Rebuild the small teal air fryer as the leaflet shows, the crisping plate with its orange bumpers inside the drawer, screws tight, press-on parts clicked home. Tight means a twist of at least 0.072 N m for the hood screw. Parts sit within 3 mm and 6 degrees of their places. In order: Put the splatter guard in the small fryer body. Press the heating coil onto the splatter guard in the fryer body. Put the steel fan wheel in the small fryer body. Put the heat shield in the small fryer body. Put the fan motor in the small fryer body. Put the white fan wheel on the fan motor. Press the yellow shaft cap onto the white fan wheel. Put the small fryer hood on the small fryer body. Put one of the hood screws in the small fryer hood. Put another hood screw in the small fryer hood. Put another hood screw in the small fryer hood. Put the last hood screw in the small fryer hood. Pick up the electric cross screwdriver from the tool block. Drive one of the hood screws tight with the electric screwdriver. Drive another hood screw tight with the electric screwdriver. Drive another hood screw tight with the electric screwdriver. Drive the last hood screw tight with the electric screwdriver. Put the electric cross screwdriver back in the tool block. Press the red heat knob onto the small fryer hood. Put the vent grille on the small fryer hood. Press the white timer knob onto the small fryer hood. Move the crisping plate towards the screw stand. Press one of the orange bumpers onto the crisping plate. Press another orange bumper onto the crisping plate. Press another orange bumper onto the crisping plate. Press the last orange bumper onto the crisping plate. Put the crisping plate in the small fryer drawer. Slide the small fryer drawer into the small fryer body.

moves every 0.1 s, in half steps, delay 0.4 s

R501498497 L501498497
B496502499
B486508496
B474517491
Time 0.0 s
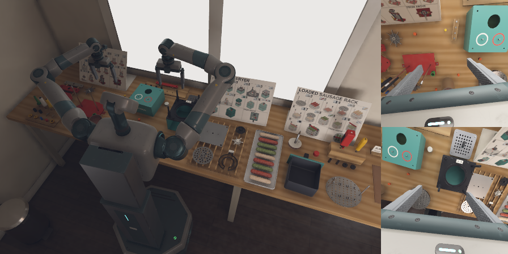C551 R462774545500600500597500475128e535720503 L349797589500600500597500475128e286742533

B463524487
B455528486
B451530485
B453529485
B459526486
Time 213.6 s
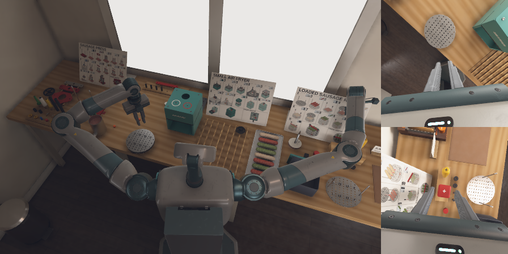C551 R711798475531595490467500406056e658752404 L422785484500600500585500553021e353729436

R425622500506494525500
R443630499505496519500
R455634499505496515500e500522490
R469636497e501518496
R479630497503498508500
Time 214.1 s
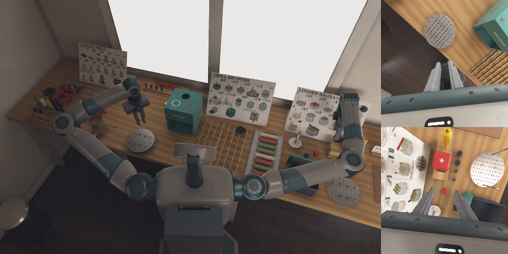C551 R693809476513599497472500404056e661758396 L423785484500600500585500553021e353729436

R487608496
R493582497
R496546499
hold
R498504498
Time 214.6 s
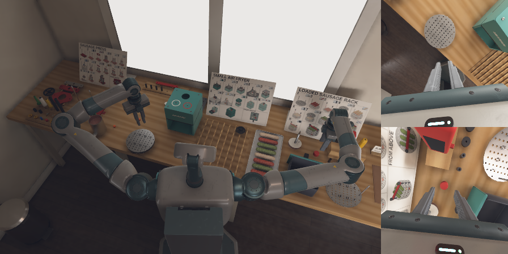C551 R683837476501600499475500403056e662763394 L423785484500600500585500553021e353729436

hold
hold
hold
hold
R498516500
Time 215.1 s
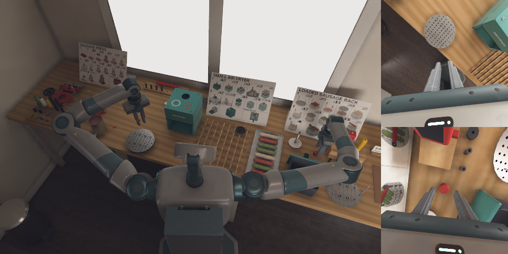C551 R682851476500600500475500403056e662765395 L423785484500600500585500553021e353729436

R498536500
R498550500
R498548500
R500532500
R500516498
hold
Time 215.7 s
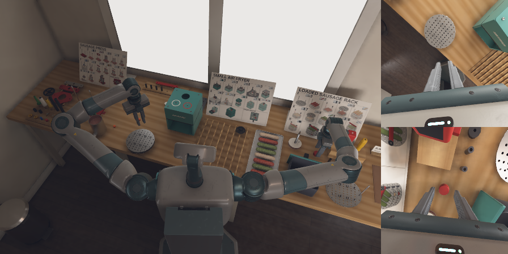C551 R682854476500600500475500403056e661765396 L422785484500600500585500553021e353729436

R498498498500502500460
R498496498500502500460
R498496498500500500460
R498496498500500498490
R498496498500500498490
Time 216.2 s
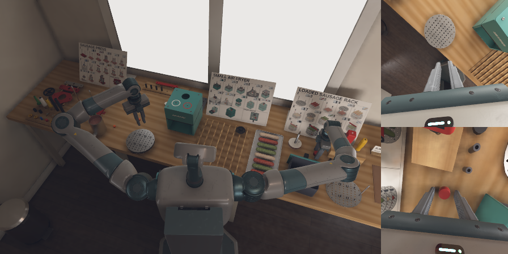C551 R682860476500600500475500403056e661767398 L423785484500600500585500553021e353729436

R498496498500500500490
hold
R500498498
hold
hold
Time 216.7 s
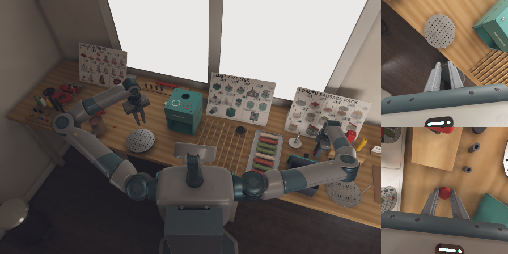C551 R682860476500600500475500403033e661767398 L422785484500600500585500553021e353729436

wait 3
R498468498
R498438498
R494400499
R488376498
R467372499
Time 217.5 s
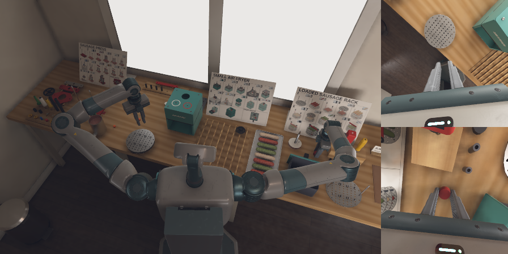C551 R682860476500600500475500403033e661767398 L422785484500600500585500553021e353729436

R443380501
R414394504498498500500
R388402506498496500500
R364412508e496476513
R348420513500496500500e494472525
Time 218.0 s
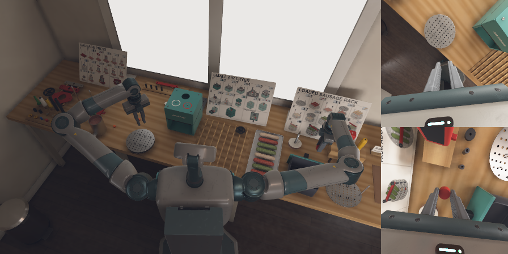C551 R681844477500600501475500403033e662764393 L423785484500600500585500553021e353729436

R338432516500496502500e491468542
R335442517498496502500
R331448519498496502500
R329454522498496502500
R328460526498496502500e468454592
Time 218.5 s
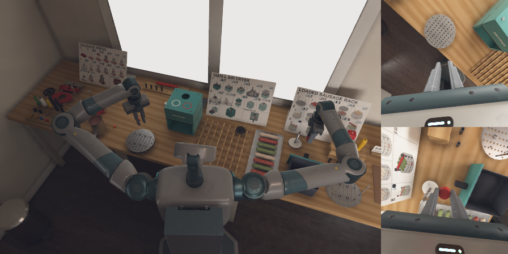C551 R661823478500600500476500403033e662760393 L422785484500600500585500553021e353729436

R329464530500494502500e461452599
R327466532e451444607
R328468536500496502500
R328472538498496502500
R328474540498496502500
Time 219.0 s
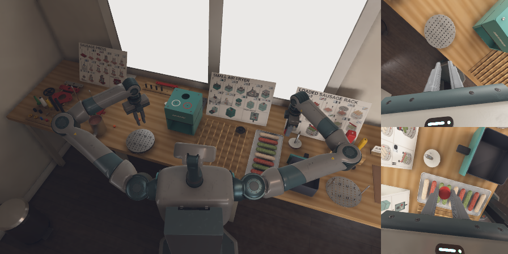C551 R627812483501600500479500402033e658753406 L422785484500600500585500553021e353729436

R331478544500494502500e410454622
R331478546e400456620
R332480550501496504500e391458615
R334482551500496502500e381466613
R335484555500496502500e372474608
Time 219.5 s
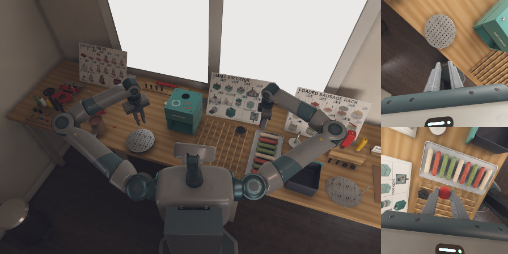C551 R588805491501600500482500402033e646742430 L422785484500600500585500553021e353729436

R337486557502496502500e364480601
R338486561502496502500e359482592
R338488563502496502500e351486583
R341490566502494502500e346492576
R343492570
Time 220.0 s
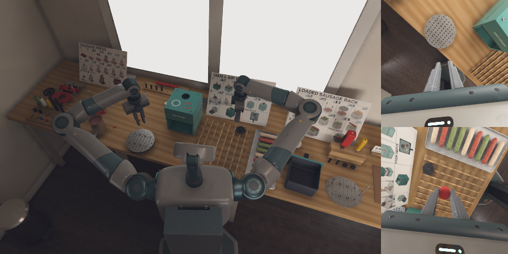C551 R557801501500600499485499401033e623734454 L422785484500600500585500553021e353729436

R346492572502496502500
R346492574502496502500
R352494575502496502500
R362496571502496502500
R390500558504496501500
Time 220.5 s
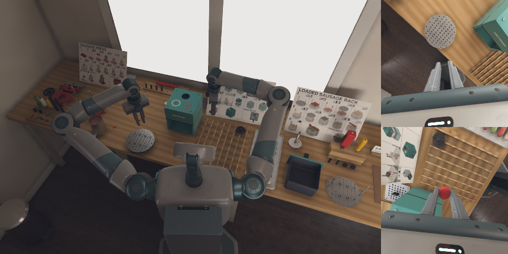C551 R520799516500600499489499401033e592731471 L422785484500600500585500553021e353729436

R422504543
R459502525
R486500512
hold
hold
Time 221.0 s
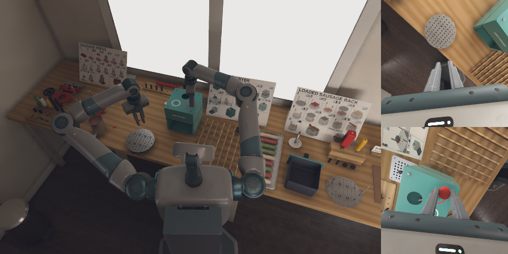C551 R490798531500600498491498400033e557734479 L422785484500600500585500553021e353729436

hold
hold
hold
hold
R508498497
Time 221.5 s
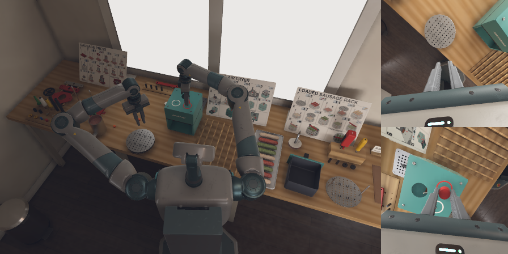C551 R484799535499600500492500400033e550736479 L422785484500600500585500553021e353729436

hold
L502498498
hold
hold
R502510498
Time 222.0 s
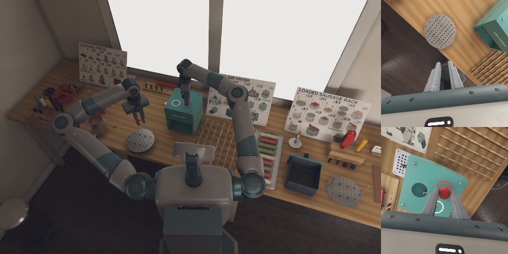C551 R484799535499600500492500400033e550736479 L422785484500600500585500553021e353729436

R502520498
R502528498
R502524498498500500500
hold
hold
hold
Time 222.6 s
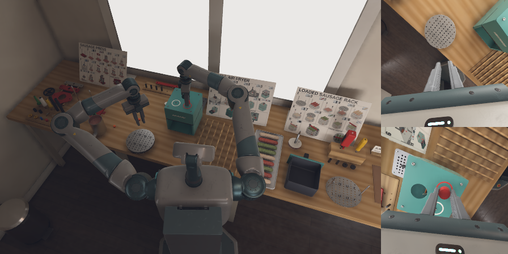C551 R485801535499600500492500400033e550737480 L422785484500600500585500553021e353729436

R504502497
hold
hold
R503500495
R503506495
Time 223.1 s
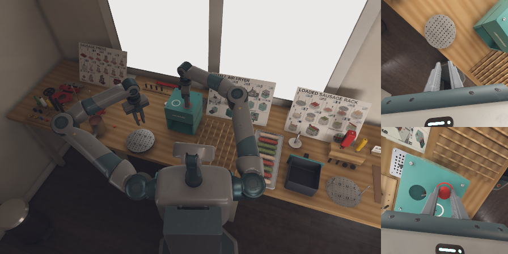C551 R484804535499600499492499400033e550739480 L422785484500600500585500553021e353729436

R504510497
R504512497
R504512497
R504516497
R504522497
hold
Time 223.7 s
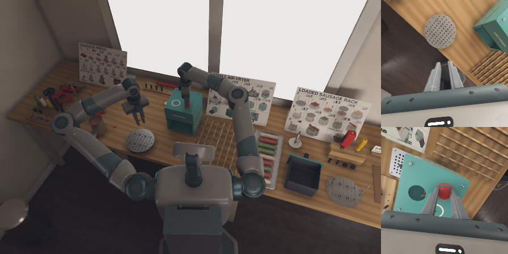C551 R484805535499600500492499400033e551739480 L422785484500600500585500553021e353729436

hold
hold
R503510495
R503502495500500498515
R503500495
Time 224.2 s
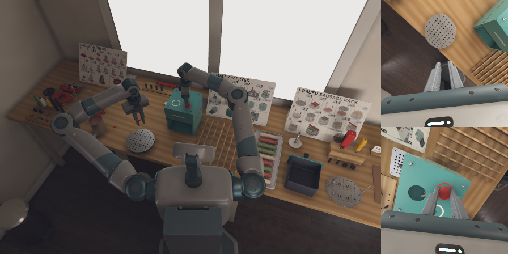C551 R484805535499600500492500400033e551740480 L422785484500600500585500553021e353729436

hold
hold
R501488496
R502470498
R503450495
R513444482
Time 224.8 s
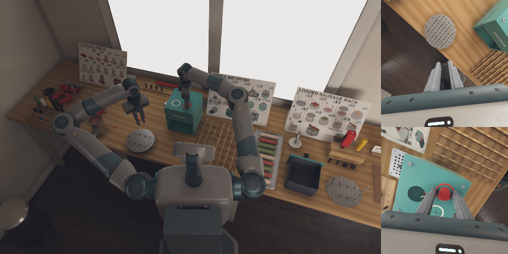C551 R485806535500600500492500400048e551740480 L422785484500600500585500553021e353729436

R524450464e535464490
R546462434e573462488
R564470410e603460483
R575476390
R578478384
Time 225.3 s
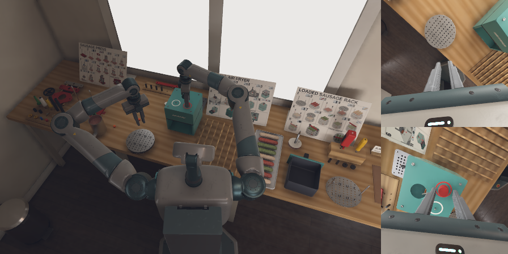C551 R485799534500600500492500400048e551736479 L422785484500600500585500553021e353729436

R580480380
R580480380
R582482379
R582482379e600480457
R581482377e596478452
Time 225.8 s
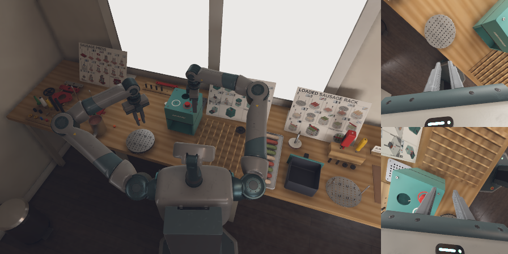C551 R498793515500600501492501400048e572727475 L422785484500600500585500553021e353729436

R582480379e593480448
R581482377e591484447
R580482380e588486443
R580482382e583488440
R577482386e577492441
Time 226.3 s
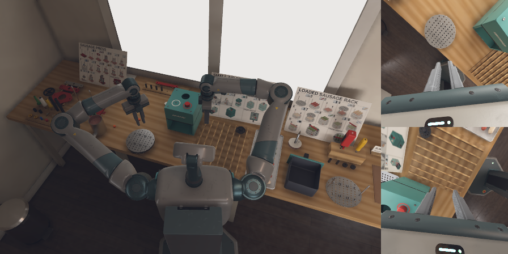C551 R514789490500600501492501400048e594722466 L422785484500600500585500553021e353729436

R564484405e565496449
R547488428e546496460
R527492457
R513496480
R505498491
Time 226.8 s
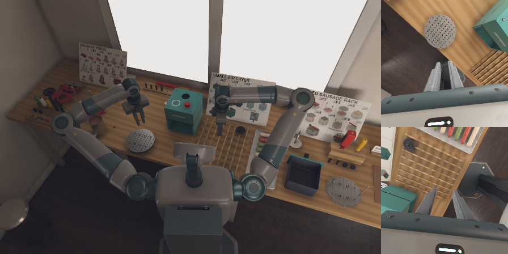C551 R531786466500600501492501400048e613718454 L422785484500600500585500553021e353729436

hold
hold
hold
hold
hold
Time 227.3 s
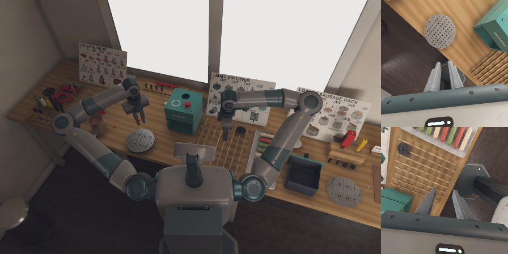C551 R535785459500600500492500400048e619717448 L422785484500600500585500553021e353729436

R500498498
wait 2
B500501497
B502506488
B504513476
B506519463
B508524451
B510529441
B511533434
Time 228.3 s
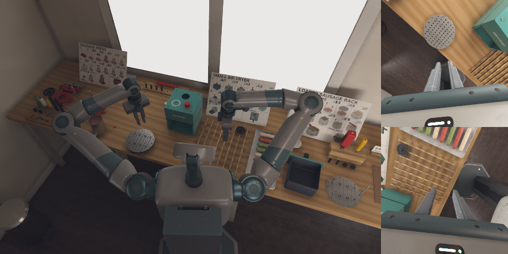C551 R535785459500600500491500400048e620717447 L423785485500600500585500553021e353729438

B512535428
B513537425
B514537424
B513537425
B512535429
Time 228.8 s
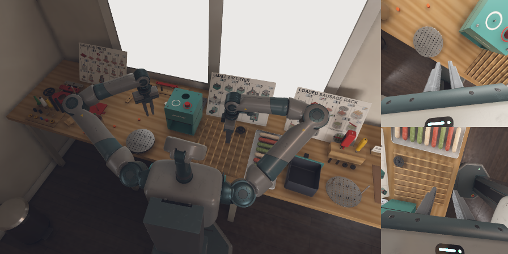C551 R540785455500600500472500404048e620717427 L435785502500600500594500535021e357729470

B511532435
B510527444
B508522454
B505517465
B503511477
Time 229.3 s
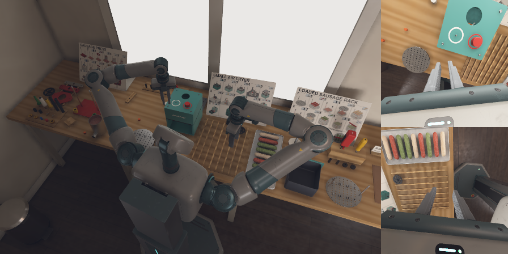C551 R545785449500600500449500414048e615717399 L455785521500600500600500510021e374729512

hold
hold
hold
hold
hold
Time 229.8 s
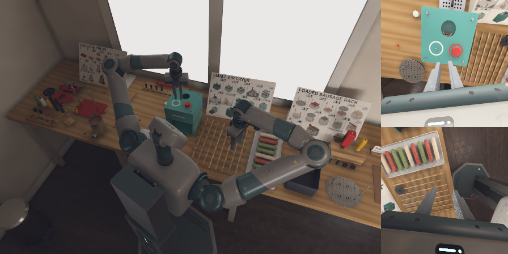C551 R548785443500600500434500425048e609717383 L472785531500600500600500492021e389729534

hold
hold
hold
hold
L524506495
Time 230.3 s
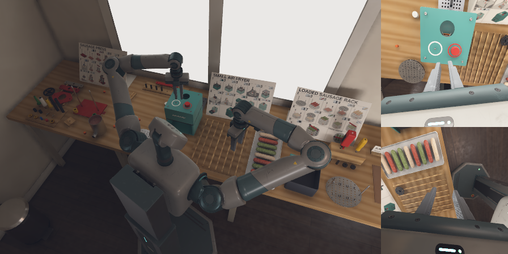C551 R548785443500600500434500425048e609717383 L473785531500600500600500491021e389729534

L551514493500500500515
L586530491
L607544489
L619556486
L621562486e623506519
L623564485e626508513
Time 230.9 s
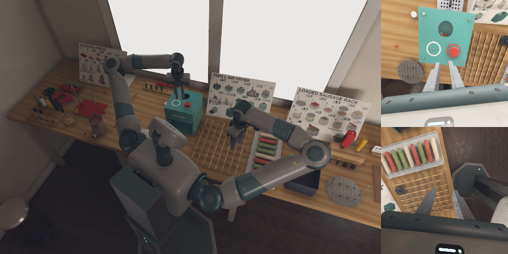C551 R548785443500600500434500425048e609717383 L476786530500600500600500491035e392729535

L621564486
L621566486
L621568489
L621570489
L620570488
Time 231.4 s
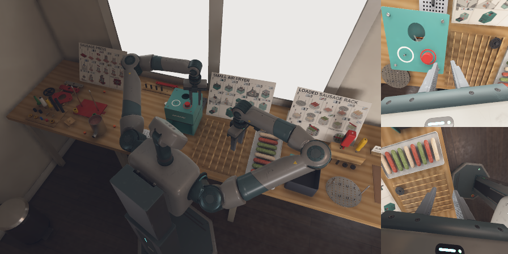C551 R548785443500600500434500425048e609717383 L497796529499600500600501492036e416729539

L619570489501498499500e621540483
L617570488e621544478
L619572489e620546471
L619572489
L616576489
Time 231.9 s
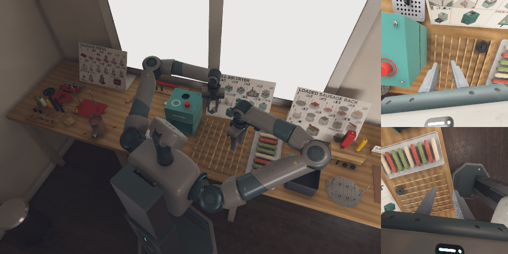C551 R548785443500600500434500425048e609717383 L525812526499600500600501491036e442735539

L612578491
L609580491
L602580492
L579570493
L552556495e553546465
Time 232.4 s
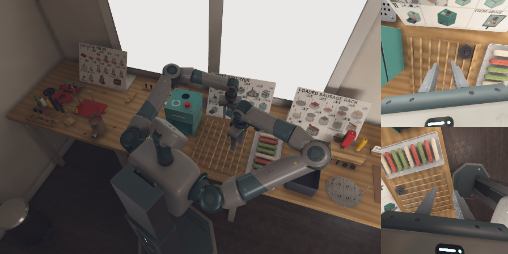C551 R549785443500600500434500425048e609717383 L550827524498600499600501492036e467745533

L525534499e528524480
hold
hold
hold
hold
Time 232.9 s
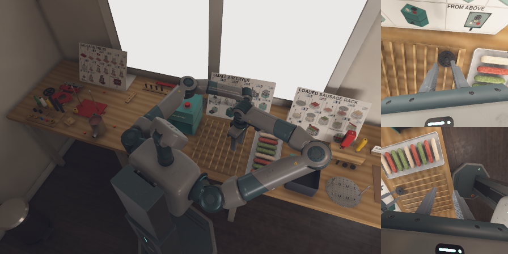C551 R549785443500600500434500425048e609717383 L569843522499600499600501492036e486758523

L497516500501500499500
L496534499
L494546500
L496544499
L497530500
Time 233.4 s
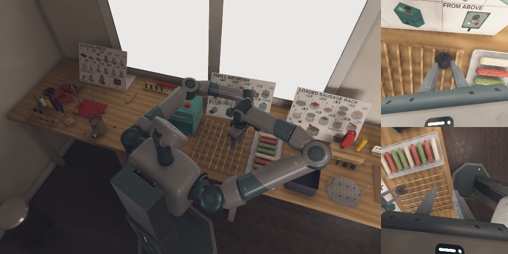C551 R549785443500600500434500425048e609717383 L571845522500600500600500492036e487759522

hold
hold
L497498500499500499464
hold
L497498500
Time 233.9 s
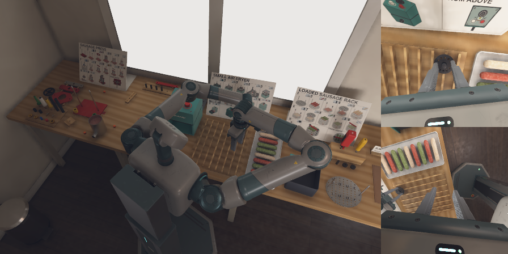C551 R549785443500600500434500425048e609717383 L571853522500600500600500492036e488764522

hold
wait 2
L499472499
L496442499
L493404502e492444503
L485382505e483430506
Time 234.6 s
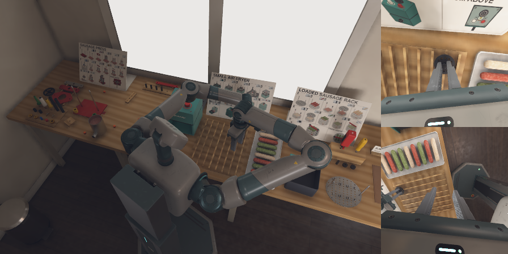C551 R549785443500600500434500425048e609717383 L571854522500600500600500492014e487765523

L471372511e472422512
L454374514
L435382521
L419392527
L405404533
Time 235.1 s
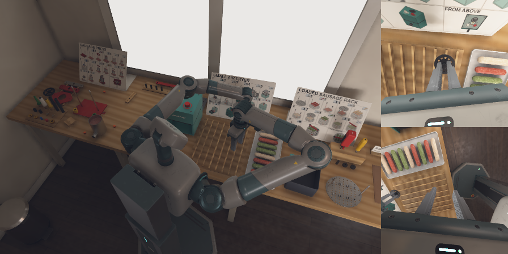C551 R549785443500600500434500425048e609717383 L570841522501600500600499492014e485757524

L395414538e402448536
L386426541
L382434542
L378444541
L375450544e386478527
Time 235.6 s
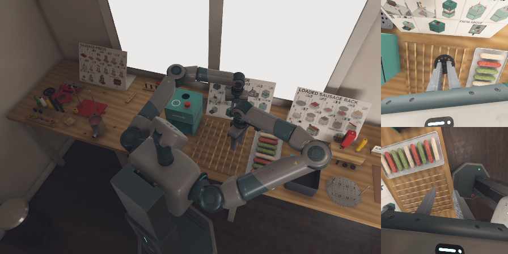C551 R549785443500600500434500425048e609717383 L555816528501600500600499492014e471742530

L374458545e382482522
L372462547e383488518
L371468545e381494514
L371474545
L369478544
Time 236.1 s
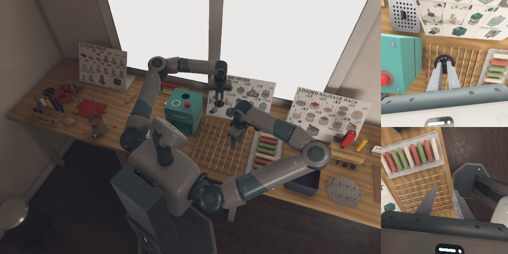C551 R548785443500600500434500425048e609717383 L531803537501600500600499492014e447734537

L371482545
L372488544
L378494544e394516492
L397502535
L424506524
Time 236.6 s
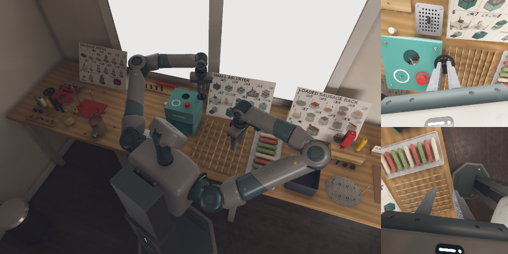C551 R548785443500600500434500425048e609717383 L504797547501600500600499492014e421732540

L458508512
hold
L496500499
hold
hold
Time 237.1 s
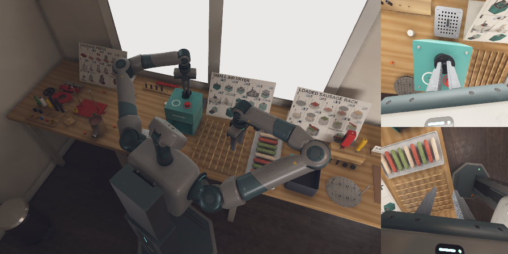C551 R548785443500600500434500425048e609717383 L483797555501600500600499492014e399736539

hold
hold
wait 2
L501496496
hold
hold
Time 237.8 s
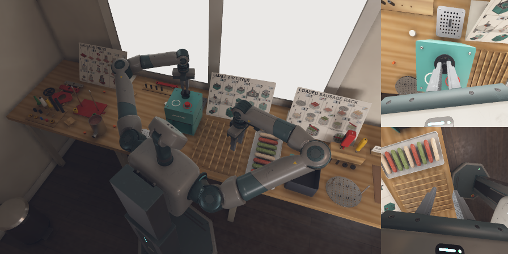C551 R548785443500600500434500425048e609717383 L481798556500600500600500492014e397736539

hold
L498518496
L498536496
L498542496
L500534497
L500520497
hold
